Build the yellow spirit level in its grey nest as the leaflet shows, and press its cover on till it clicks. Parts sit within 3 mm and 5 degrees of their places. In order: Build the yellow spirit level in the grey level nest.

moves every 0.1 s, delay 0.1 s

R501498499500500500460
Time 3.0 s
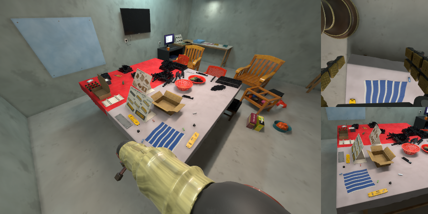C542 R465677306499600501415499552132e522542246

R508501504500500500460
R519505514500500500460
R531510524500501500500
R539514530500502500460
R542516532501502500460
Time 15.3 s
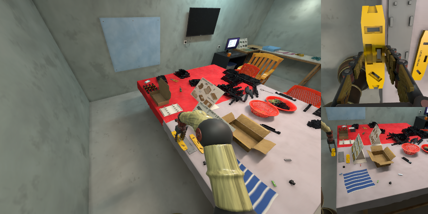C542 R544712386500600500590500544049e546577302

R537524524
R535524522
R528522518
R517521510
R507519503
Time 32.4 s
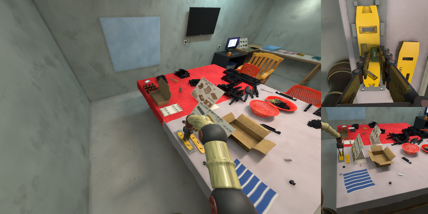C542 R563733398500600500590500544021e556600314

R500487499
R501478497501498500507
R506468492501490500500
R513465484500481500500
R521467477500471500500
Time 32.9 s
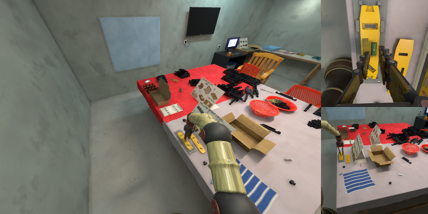C542 R565723396500600501585499553022e557594311

R527473470499466500500
R530478468499463500500
R532481468499463500500
R534484468499463500500
R537486470499463500500
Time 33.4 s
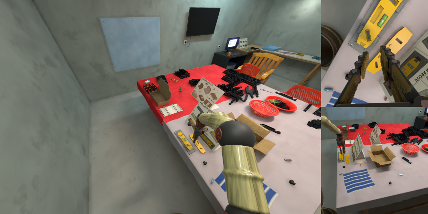C542 R579712382501600501538499592028e563578300

R538489471499463500500
R540491473499463500500
R541493474499463500500
R542494476499463500500
R542496477499462500500
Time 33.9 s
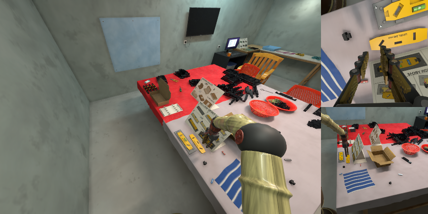C542 R599707368500600501472499596028e572571292

R542497478500462500500
R543499478500463500500
R544499480500463500500
R544502481500463499500
R545504484500463499500
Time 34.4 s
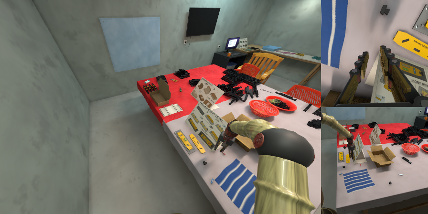C542 R622707358499600501418499558028e583570286

R544509488500463499500
R542514495500463500500
R533523505500464500500
R524527513500467499500
R514524515500474499500
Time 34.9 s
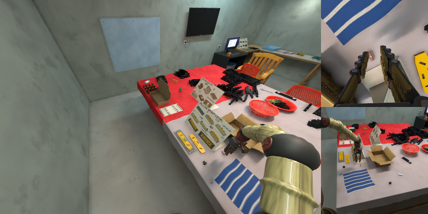C542 R642716356499600500400499496028e595579287

R508516511501482499500
R503507505
R501501500501498499500
hold
hold
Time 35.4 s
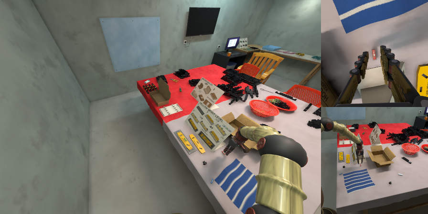C542 R645722360500600500403500474028e599587292

R500499499500500500500
hold
R499504504501498500500
R498512511502497499500
R497521513502496499500
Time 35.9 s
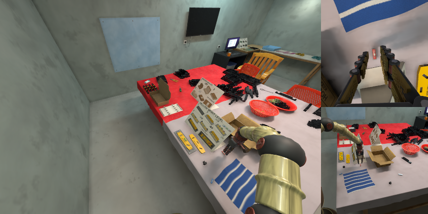C542 R645724362500600501404501473028e599588292

R498524510502496499500
R499522505502497499500
R500516501
R500509499
hold
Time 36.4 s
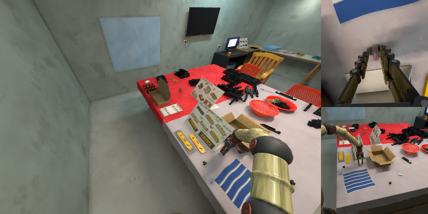C542 R644735365502600503405503468028e600596296

hold
hold
R500498499500500500480
hold
hold
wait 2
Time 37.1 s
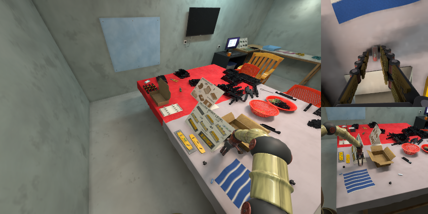C542 R644736365502600503405503468028e600597297

hold
hold
hold
hold
hold
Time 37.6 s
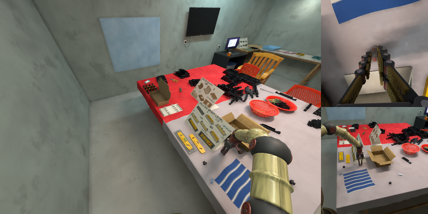C542 R644736365502600503405503468013e600596297

hold
R500492498
R500483498
R495473496500497500500
R486468491500494500500
R474470484499491500500
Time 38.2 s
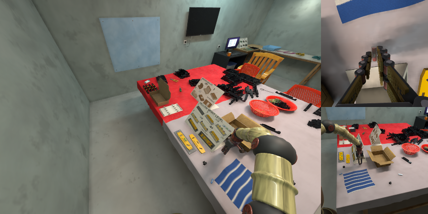C542 R643728364502600504406503466013e599592295

R463477478499487501500
R455484475499485501500
R452487475499484501500
R450489481498484501500
R448491490498485501500
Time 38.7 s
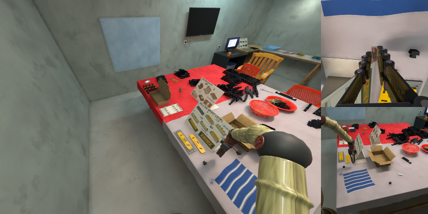C542 R622719354502600503417503444013e588576287

R449494503499485501500
R451495515499484501500
R453498524499484501500
R456501530499485501500
R457503532500485501500
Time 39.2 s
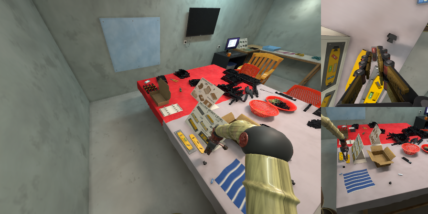C542 R597717360501600501436501423013e574571289

R458504533500484501500
R458507532500484501500
R459510531500485501500
R463512529501487500500
R468513524501488500500
